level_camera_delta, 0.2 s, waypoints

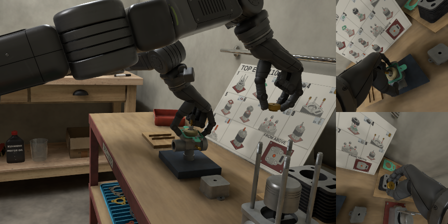R 232 117 643, 0 100 0, 100 0 10, 19, tips 14 29 124, 24 62 125, 6 64 125, -10 43 55, -22 42 51. L 76 240 785, -13 99 2, -92 -11 -37, 37, tips 15 -10 115, 15 -82 116, 6 -43 70, -10 -42 64, -21 -39 58. Base. Camera 329, 1 22 97, 100 -6 0

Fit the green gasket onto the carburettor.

R500500500500500500485t502516496i499493498m500494498r500500500l500500500 L499502499501500500503t500502500i499496502m500500505r500501501l500500500 B500500500
